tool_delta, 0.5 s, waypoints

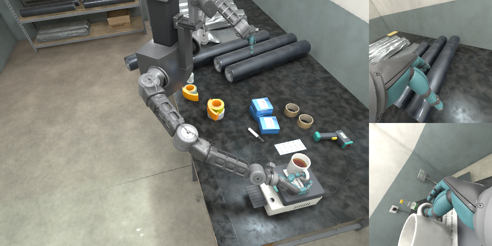R 487 962 490, 91 9 41, 38 23 -90, 23, tips 15 28 125, 21 66 125, 4 66 125, -12 66 122. L 415 866 1413, 31 94 -13, -32 -2 -95, 96, tips 15 12 123, 21 -106 124, 4 -106 125, -13 -107 122. Base. Camera 1914, -4 75 66, 100 5 0

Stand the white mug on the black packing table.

R502497500500500500483t500510500i500491500m500491500r500489500 L500500500 B500500500
